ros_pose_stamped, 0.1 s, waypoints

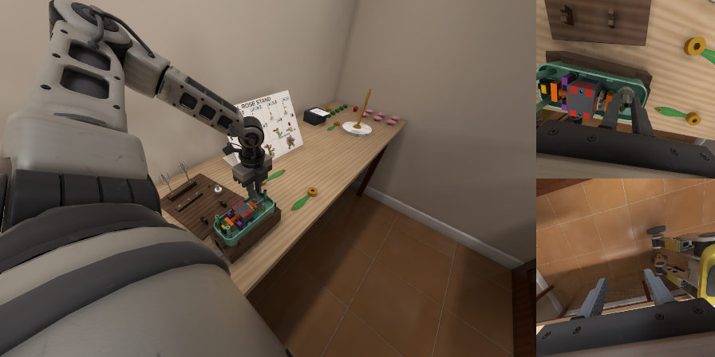R 328 -201 345, 0 0 -100, -100 0 0, 60. L 348 369 135, 0 0 -100, 100 1 0, 19. Base. Head 45 42. Camera 99 59 550, 52 53 -67, 71 -71 0
right_pose: {position: {x: 0.3284, y: -0.2006, z: 0.3452}, orientation: {x: -0.706, y: 0.708, z: 0.000, w: 0.000}}
right_gripper: {position: 0.0601}
left_pose: {position: {x: 0.3480, y: 0.3688, z: 0.1347}, orientation: {x: 0.702, y: 0.712, z: 0.001, w: 0.000}}
left_gripper: {position: 0.0194}
base: {forward: 0.0000, left: 0.0000, turn_left: 0.000}
head: {pan: 0.786, tilt: 0.735}

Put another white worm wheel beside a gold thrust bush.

right_pose: {position: {x: 0.3277, y: -0.2014, z: 0.3452}, orientation: {x: -0.705, y: 0.709, z: 0.001, w: 0.000}}
left_pose: {position: {x: 0.3480, y: 0.3687, z: 0.1542}, orientation: {x: 0.702, y: 0.712, z: 0.001, w: 0.000}}
left_gripper: {position: 0.0189}
head: {pan: 0.784, tilt: 0.735}
